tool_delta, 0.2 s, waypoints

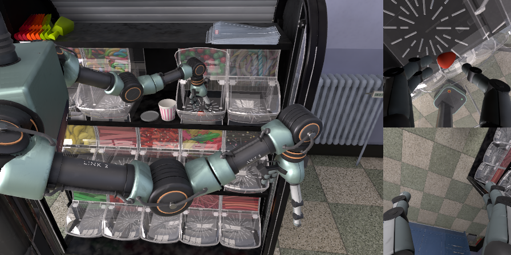R 229 557 493, 0 100 0, -26 0 97, 126, tips 0 -75 146, 12 74 147, -12 74 147. L 36 669 1190, 11 98 18, 74 4 -68, 51, tips 0 35 145, 12 -34 147, -12 -34 147. Camera 767, -1 55 83, 100 2 0

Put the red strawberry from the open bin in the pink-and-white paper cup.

R500500500500500500500 L501499505501499498501t500500500i500500500m500500500
